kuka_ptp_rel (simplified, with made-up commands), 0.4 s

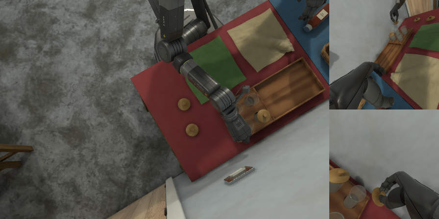R joints 24 21 1 87 19 -58 1, 596 -355 917, 28 -2 -96, 96 -6 28, 8, tips 15 37 124, 24 58 125, 6 60 125, -10 42 57, -22 41 52. L joints 22 48 -25 130 52 -79 12, 375 183 977, 0 0 -100, -79 61 0, 68, tips 15 -6 124, 24 -88 125, 6 -88 125, -10 -40 67, -21 -39 60. Torso joints 372. Base. Camera 454 -646 2057, -12 11 -99, 66 75 0

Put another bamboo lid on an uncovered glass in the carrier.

R: PTP_REL {A1 -0.58, A2 -3.79, A3 -2.90, A4 3.25, A5 -3.47, A6 -1.95, A7 1.76}
R: GRIP(0.0)
L: PTP_REL {A1 0.20, A2 -0.03, A3 0.01, A4 0.08, A5 0.09, A6 -0.21, A7 0.10}
L: GRIP(68.1)
SET_torso({t1 -1.1})
